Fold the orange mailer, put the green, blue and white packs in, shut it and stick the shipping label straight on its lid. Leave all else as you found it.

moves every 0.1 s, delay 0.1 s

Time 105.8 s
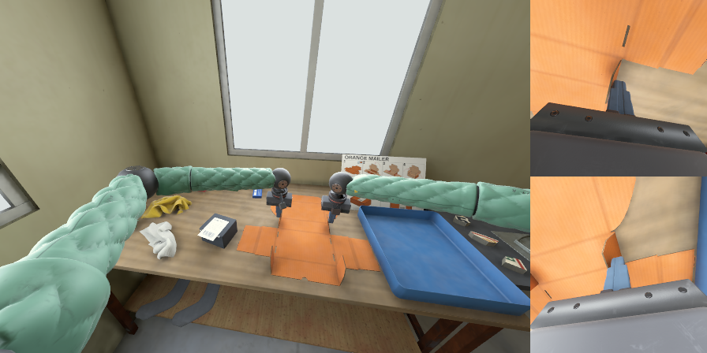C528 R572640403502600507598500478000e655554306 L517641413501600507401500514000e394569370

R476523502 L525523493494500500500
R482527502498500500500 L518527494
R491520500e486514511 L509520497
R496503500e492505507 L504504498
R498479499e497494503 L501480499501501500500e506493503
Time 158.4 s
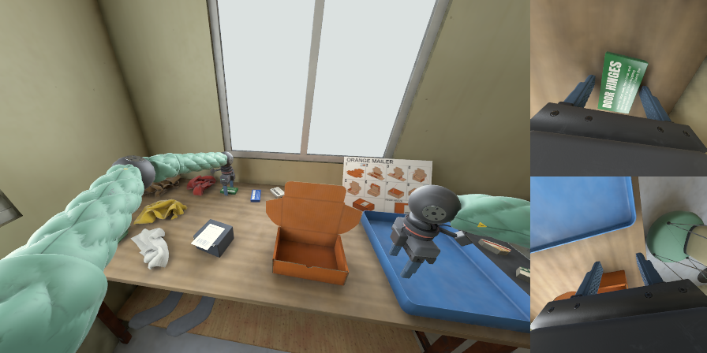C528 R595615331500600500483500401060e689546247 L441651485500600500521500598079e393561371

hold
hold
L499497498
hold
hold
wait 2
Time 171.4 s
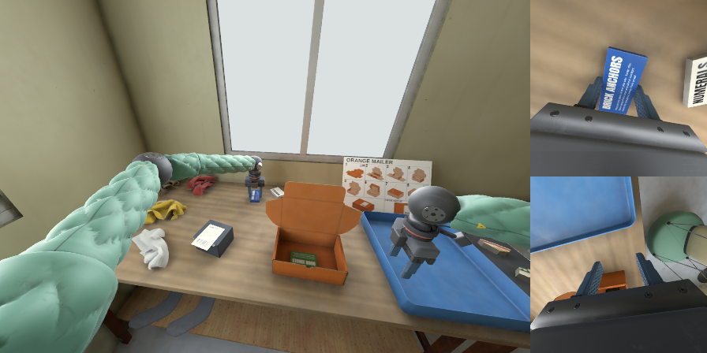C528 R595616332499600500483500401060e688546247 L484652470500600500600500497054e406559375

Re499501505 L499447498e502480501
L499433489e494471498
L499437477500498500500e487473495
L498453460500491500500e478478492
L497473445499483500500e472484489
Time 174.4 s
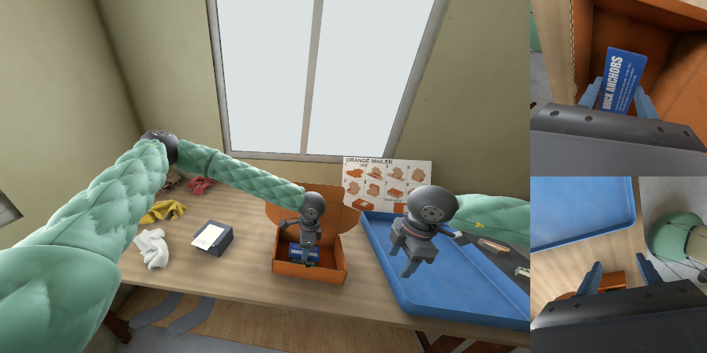C528 R595615332500600500483500401060e687545248 L535640361500600500519500598054e417543377

L499514499
L499508499
hold
L498499500
hold
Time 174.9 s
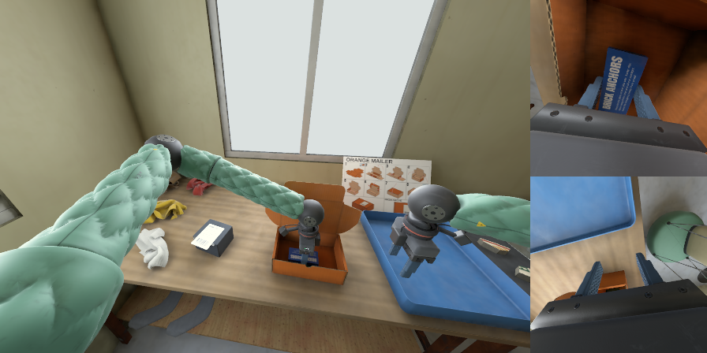C528 R595615332499600500483500401060e688545248 L535646361500600500519500598054e418546378

hold
hold
L499498499500500500534
L499497499
L499496499
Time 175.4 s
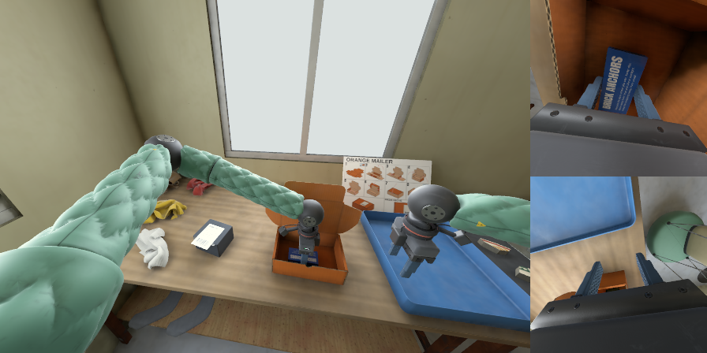C528 R595615332499600500483500401060e688545248 L535646361500600500519500598066e418546378

L499492499
L498472499
L496449499e492474496
L484441499e480467492
L469449501500501500500
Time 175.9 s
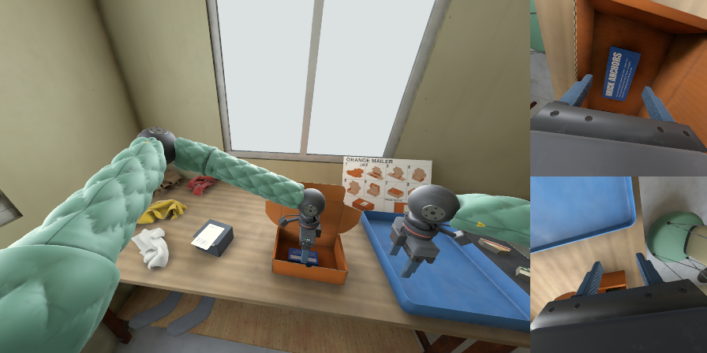C528 R595615332499600500483500401060e688545248 L534632361500600500519500598088e415540377

L451467504500504500500
L439484506500508500500
L434496507499511500500e438505478
L433499507499512501500e437503474
L434500508500513501500e441507471
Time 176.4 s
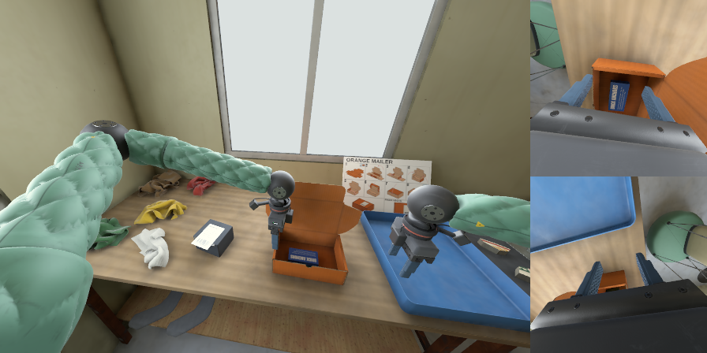C528 R595615332500600500483500401060e688546248 L507621364501600500530500595088e388534367

L438501510500513501500e442509469
L447501524500512500500e455510473
L461502539500512500500e471507482
L487502552500512500500
L508503559501513501500
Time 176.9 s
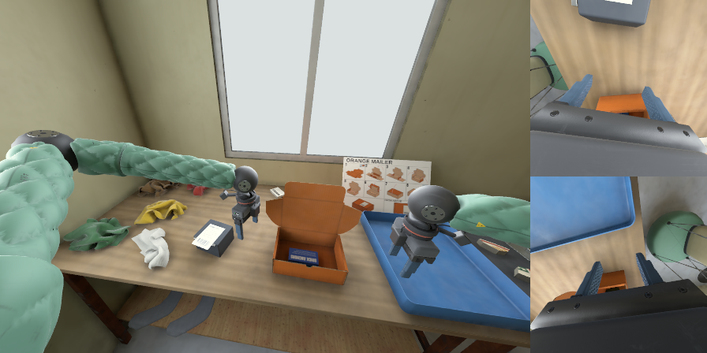C528 R596615332500600500483500401060e689545248 L482622377501600500551500586088e362536353

L522503560501513501500e537501525
L526502560501512500500e541501526
L526501560501512500500e544502526
L525501560501512500500e544507525
L525502560501512500500e545510524
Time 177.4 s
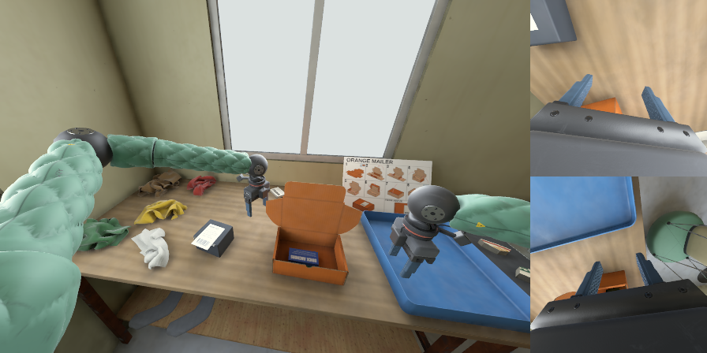C528 R595615332500600500483500401060e688545248 L491624408500600500569500573088e375537361

L525502560501512500500e548509523
L526502560501512500500e550512522
L527502561501513499500e555513522
L526502561501512499500e556515520
L525502560501510500500e561517519
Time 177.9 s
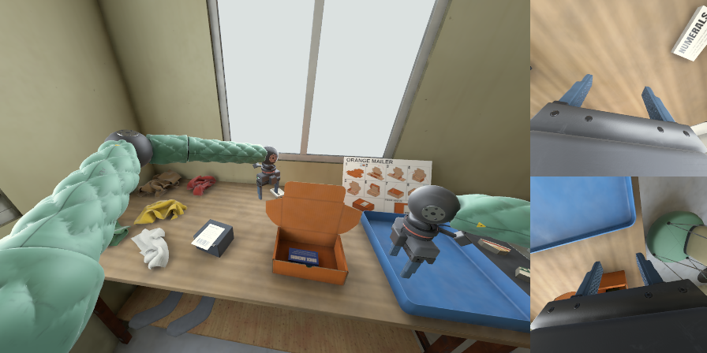C528 R595615332500600500483500401060e688545247 L504626439500600499583500556088e397541372

L525502560501507500500e565519517
L526502559e571520515
L526502559e577524512
L524502554e579527508
L516501535e561520504
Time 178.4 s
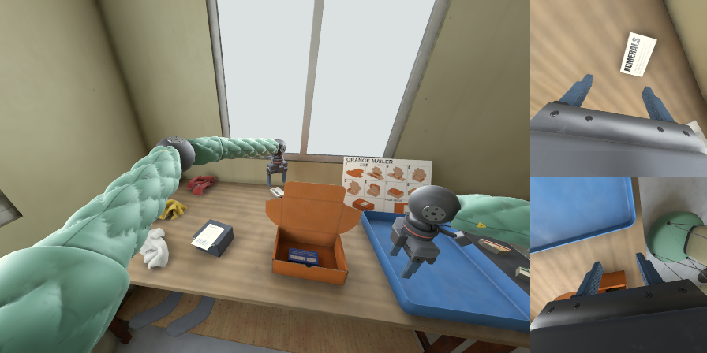C528 R595615332500600500483500401060e688545247 L516628470500600499587500549088e426548379

Le533512501
hold
hold
L500498499
hold
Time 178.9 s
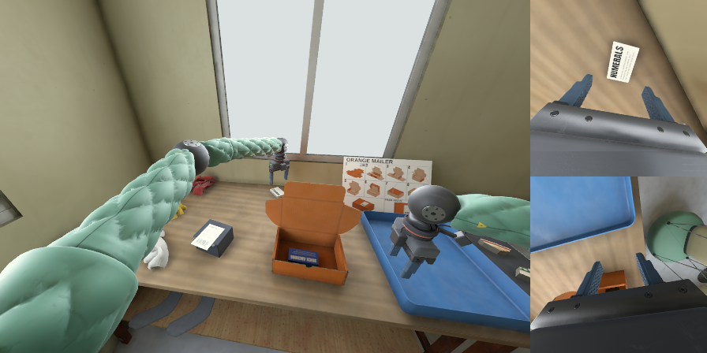C528 R595615331500600500483500401060e688545247 L519628476500600500587500549088e437551380

L501506500500500500491
L500518499
L499530498
L499534498500499500500
L499533498
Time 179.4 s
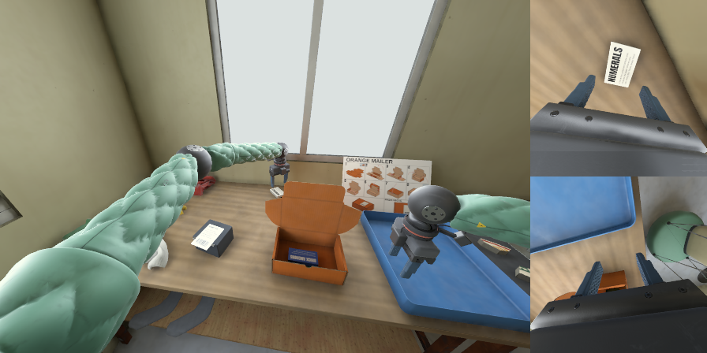C528 R595615332499600500483500401060e688545247 L519637476500600500587500549079e438555380

L500525499e520521498
L499522499e520518498
L499518499
L498516499
hold
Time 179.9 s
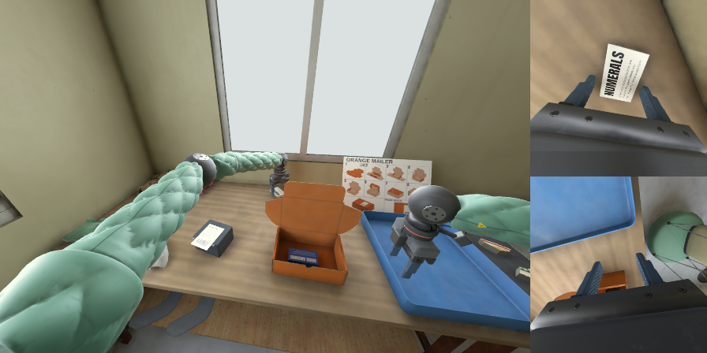C528 R595615331499600500483500401060e688545247 L519650476500600500587500550079e441562379

L499500499
hold
hold
L499498499500500500476
hold
hold
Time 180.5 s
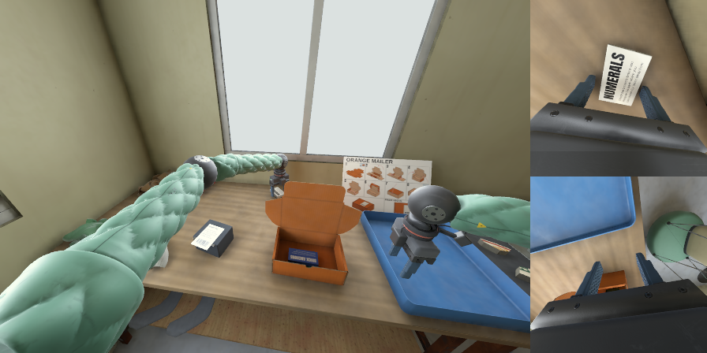C528 R595615331499600500483500401060e688545247 L519651476500600500587500550079e442564379

hold
hold
hold
L499498498501500500495
hold
L498486499
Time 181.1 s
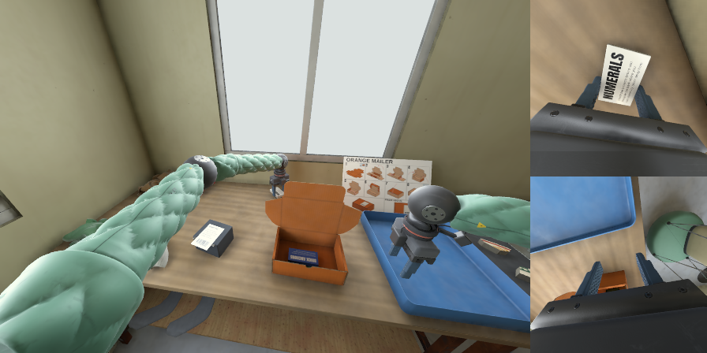C528 R595615331499600500483500401060e688545247 L519652476500600500587500550058e442564379

L498461499
L496439496e498475501
L492435486e489467501
L486444473499498500500
L478462458499494499500
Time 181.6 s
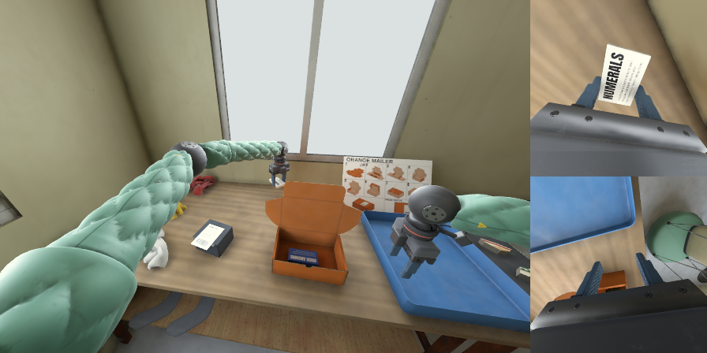C528 R595615331499600500483500401060e688545247 L518632474500600501587500550058e434552379

L472481446499490499500e446486492
L469491440499487500500e446486489
L469497439499486500500e451491488
L469499438499485500500e452494486
L470498438499485500500e455496485
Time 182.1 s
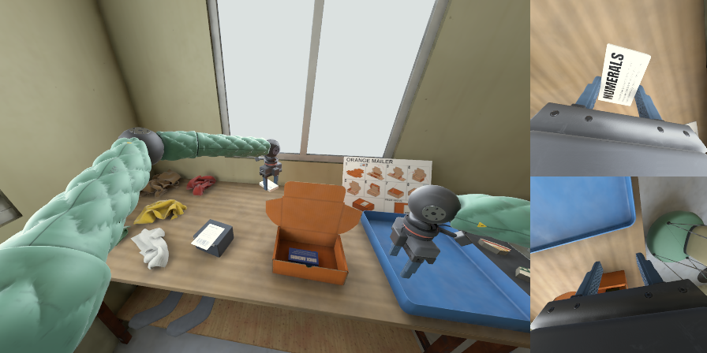C528 R595615332499600500483500401060e688545247 L504621445500600501575499566058e405540374

L470499436499485500500e458496484
L472499437499485500500e460498483
L475500436499485500500e464499483
L479499434499485500500e469499484
L482500432499485500500e473500485
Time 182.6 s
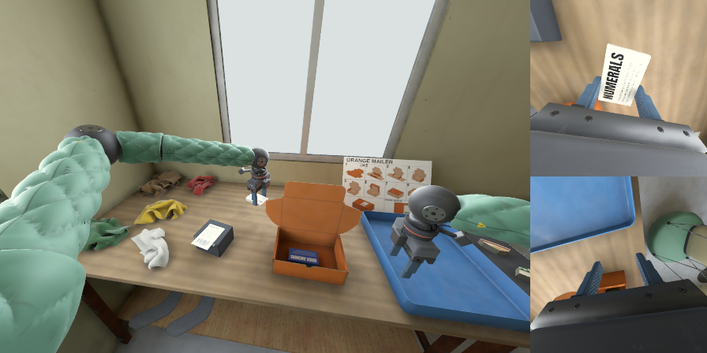C528 R595615332499600500483500401060e689545247 L491621414500600501555499583058e380536364

L485500432499485500500e476500486
L486500432499485500500e479502487
L491500434499486500500e484502490
L500500433499485500500e493501496
L517499440499486500500e512498508
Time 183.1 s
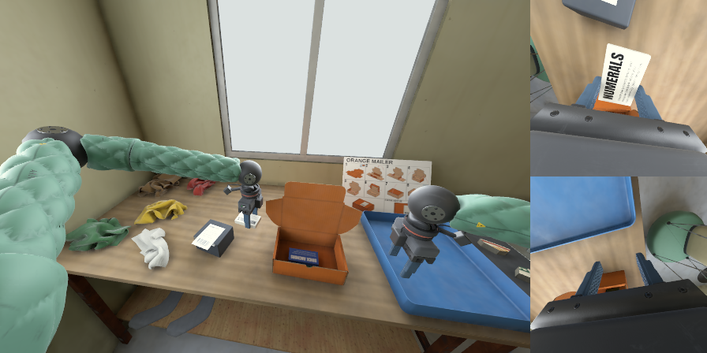C528 R595615332500600500483500401060e689545248 L485621381500600501532499595058e366535355

L538498455499489500500e536495522
L556497471499493500500e557494532
L565497483e569496535
L568496488e572496532
L566496490e571497527
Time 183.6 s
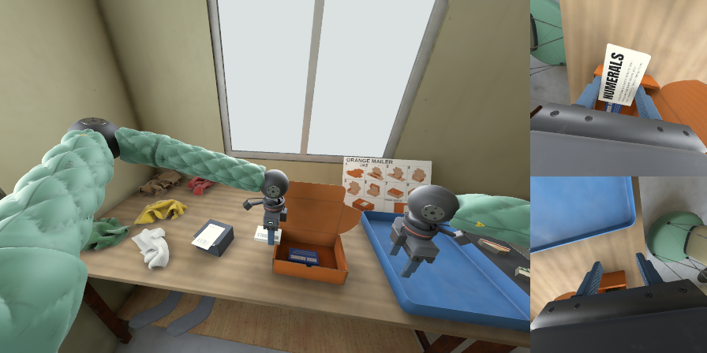C528 R595615332500600500483500401060e688546248 L509620363499600500518500598058e384532365

L565500490e571501523
L562505491e569506519
L553521494e562516516
L533540500e543528512
L515548503e525533509
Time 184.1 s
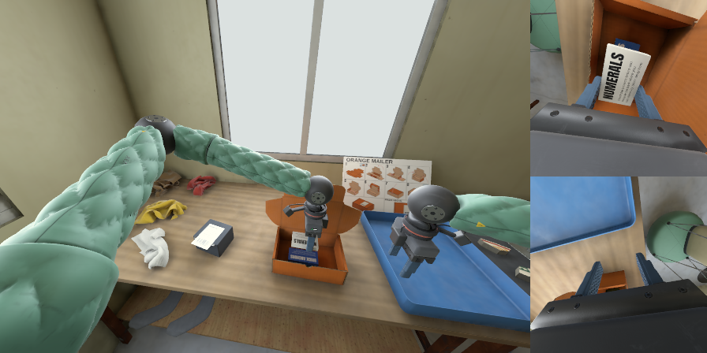C528 R595615332499600500483500401060e688545248 L539625360499600500519500598058e418531376

L503537503e513526505
L499522502
L498516499
L499512499
L499507499
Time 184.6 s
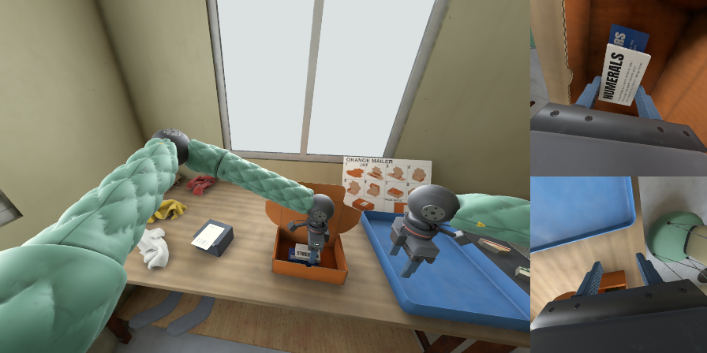C528 R595615332500600500483500401060e688545248 L542641360500600500518500598058e425541378

hold
hold
hold
hold
R506492513501512505495 L498498499500500500530
R514486526503525510500 L499497499
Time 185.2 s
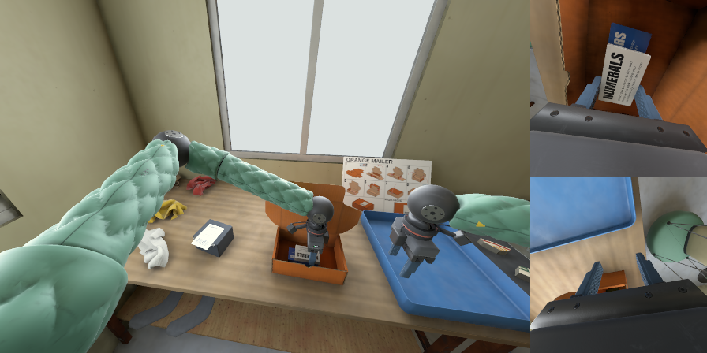C528 R595615332499600500483500401060e688545248 L542642361500600500518500598058e425543379

R520482533505531512500
R520482533507532512500 L499492499
R519482533508532511500 L497470499
R518482533509531510500e502501492 L494447499500499500500e491472495
R517482533510530508500e501499495 L479441500500495498500
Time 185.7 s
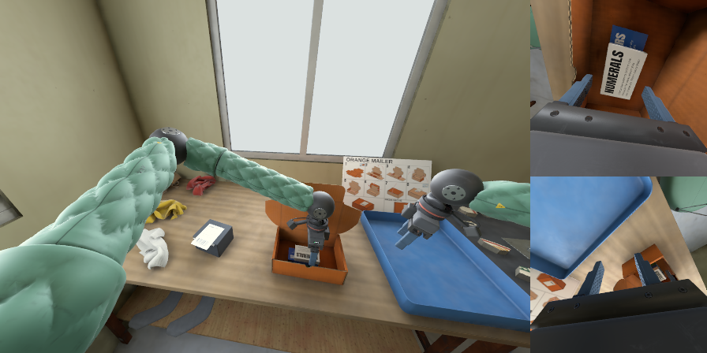C528 R604608348483598513438500422055e689547240 L541638360500600500519500598088e423540378

R516482534511531508500e501500497 L462448502500491496500
R513485535511531506500 L446465505499483493500
R509486539512531505500 L439473509499476490500
R501492543510525503500 L438481511500474488500
R497496544509520502500e492499535 L437481514502472488500e416508462
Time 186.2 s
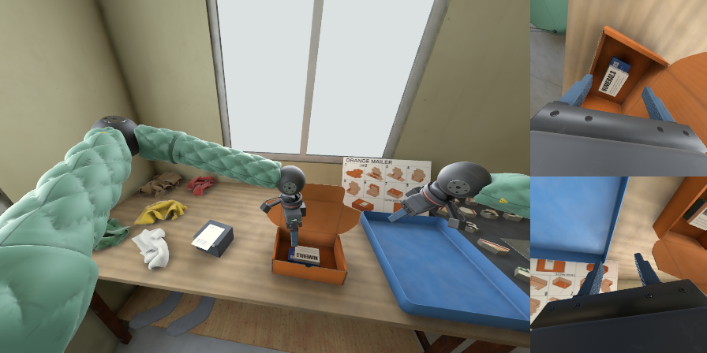C528 R612601366485591540406500466055e690548239 L522616363509600501496500600088e394531370

R495498530505512501500 L438482520503472489500e422509458
L441481527504472489500e428510455
R500498499 L445482532505472489500e439513456
L447482538507471490500e447514458
L448482544508471491500e457514462
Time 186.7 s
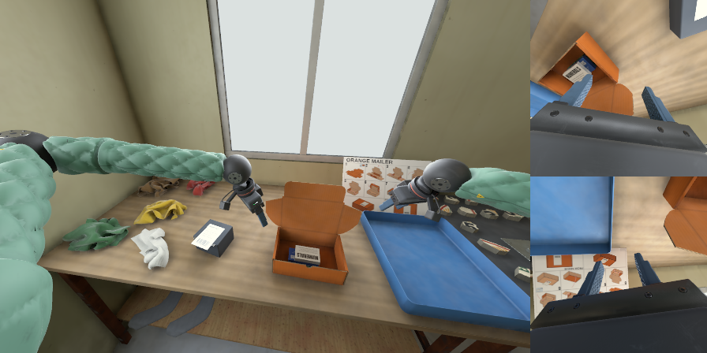C528 R612599378492587549401500484055e689546247 L490605376527594518444500583088e354535347

L454484548509472491500e469512470
L476488553508475493500e494504494
L499492555507480495500e515498516
L510496536504489498500
L507498513
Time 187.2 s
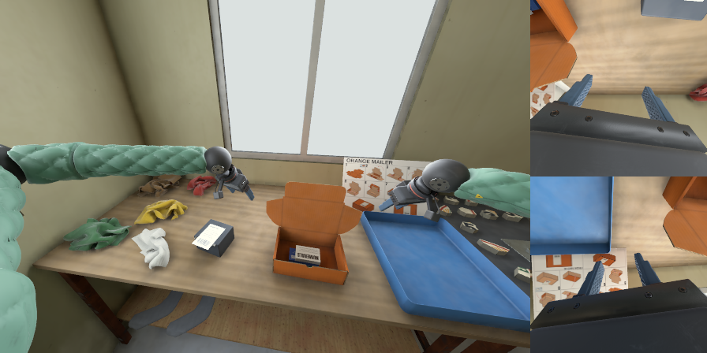C528 R612599379492587549401500484055e689547248 L476600401527587541416501554088e343539336

hold
R499496497501500500500 L500497497501500500500
hold
hold
hold
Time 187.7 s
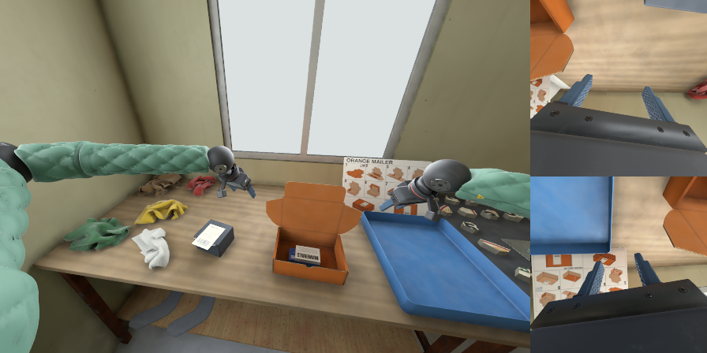C528 R612599378492587549401500484055e689547247 L477599404525587543414500551088e344539338

hold
L500499500
L501499499
hold
hold
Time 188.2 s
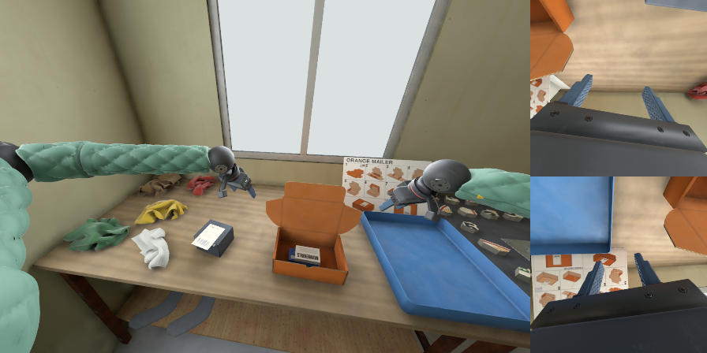C528 R612600378492587549401500484055e689547247 L477600404525587543414500551088e345539338

hold
B496500500
B484499500
B469497500
B460497500
B461497500
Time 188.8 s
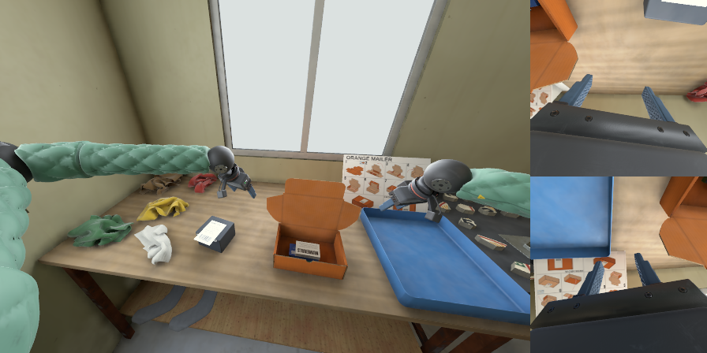C528 R612600377492587549401500484055e689546246 L477600402525587543414500551088e344538337

B474498500
hold
hold
hold
hold
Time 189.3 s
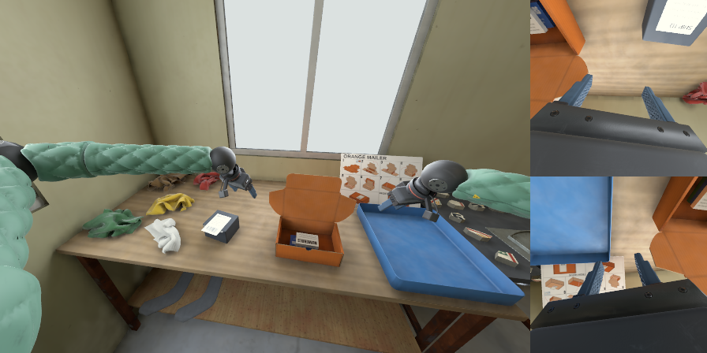C528 R613601380492587549401499484055e689547249 L478601406525587543414500551088e346539340

hold
hold
L499497497
hold
hold
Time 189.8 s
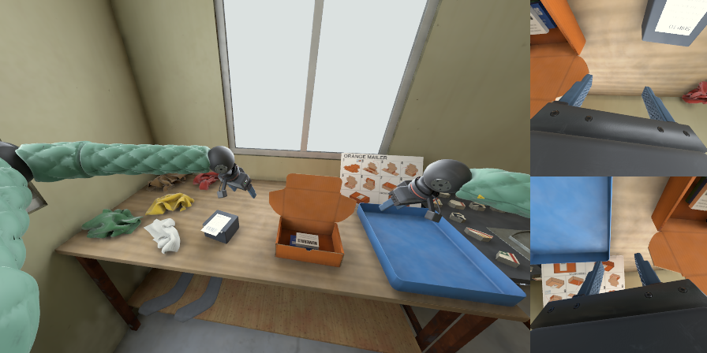C528 R612599378492586550401500484055e689547248 L477599404526586543414500551088e345539339

hold
R494504511 L509504508500500500467
R488509523 L519509517
R485515532 L526515523
R486516533 L526516525e532500528
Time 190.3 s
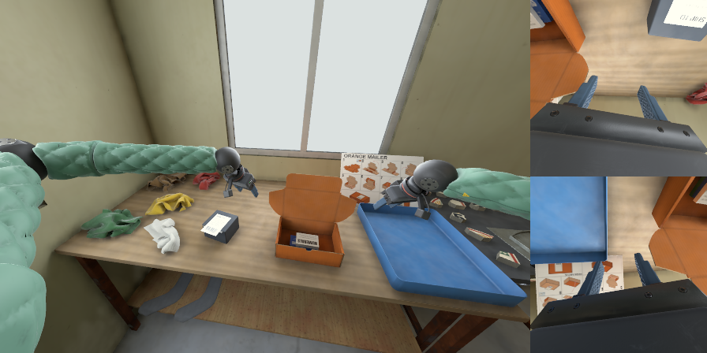C528 R609603385492587549401500484055e688547253 L482603409525587543414500551061e349539343

R486515532 L525515524
R486512526501500499500e485503536 L523511519501500500500
R483506507504500499500 L519506500504500499500
R480500487506500499500 L513500481506500499500
R482498473506500499500 L507498468506500499500
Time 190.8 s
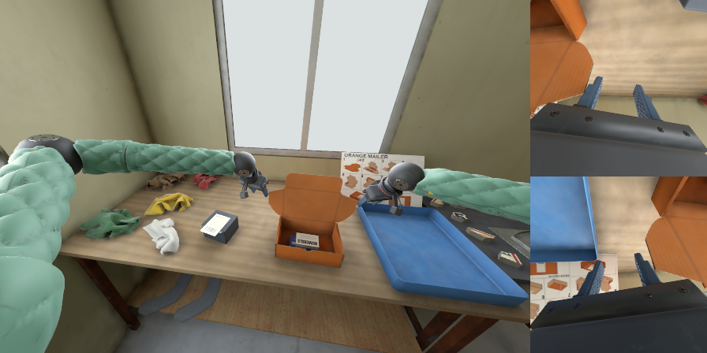C528 R602610396492586550401501484055e682549266 L493609417525586544414499551055e361539352

R482499471504500499500 L506499466504500499500
R479502475503499500500 L511501468503500499500e508503506
R476502480502499500500 L516502471502501499500e512501509
R475503486501498500500 L519503477501503500500e514501511
R475503491501495500500 L519503483501505500500e515502511
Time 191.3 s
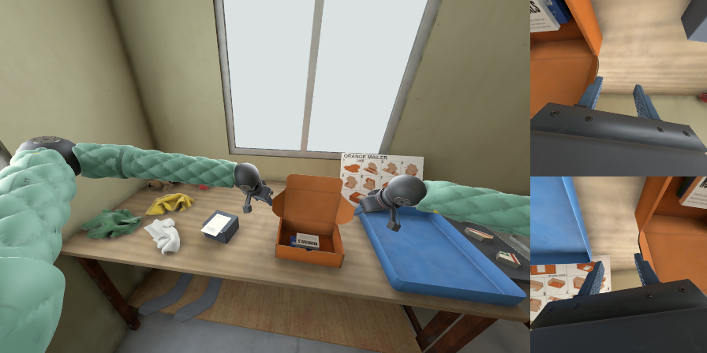C528 R592610384493582557401503483054e684551263 L499610401527582551414497551055e361540353

R481500498502489500500 L516500492501511499500e509503506
R488499503502484500500 L512499499502516499500e501503501
R492498505503482500500 L508498502503519499500e495502497
R492498506503481500500e499500502 L509498503503520498500e497501498
R493498506503480500500e498499504 L508498503502520498500
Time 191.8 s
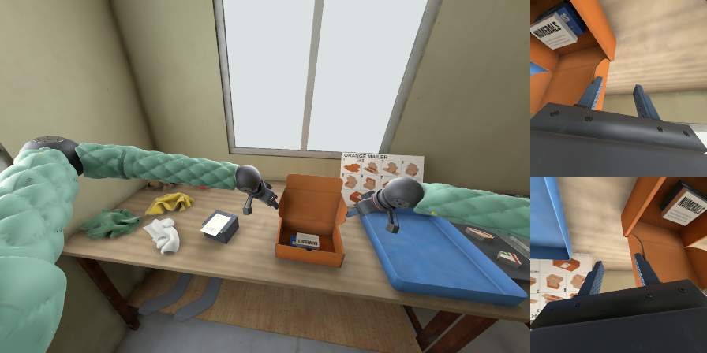C528 R584610384479580557408504461055e684551263 L506610399540580545429496570055e362540354

R494498506503480501500e498500504 L508498503502519498500
R494499504502481502500 L507498502502519497500
R494498504502481502500 L507498502501519497500
R494498505502480502500 L506498502501519497500
R494498504502481502500 L507498501501519497500
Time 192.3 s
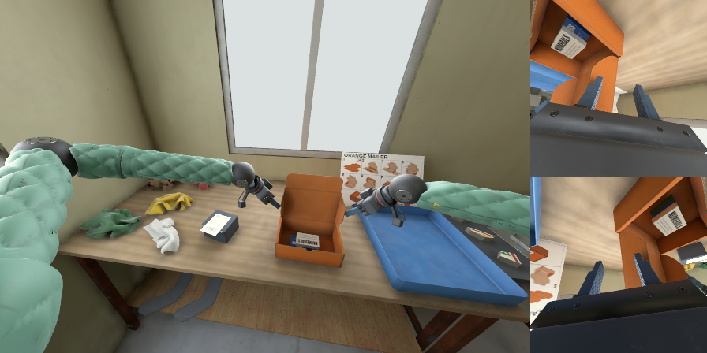C528 R582610387459577549427505432055e684551263 L510610401556577530457496590055e359540351

R495498504502481503500 L506498502501520497500
R495498503502481502500 L506498501501520497500e507507506
R494498503502481502500 L506498501501519497500e508509507
R493498503502480502500 L507498500501519497500
R493499503502481503500e491516519 L507499499501519497500
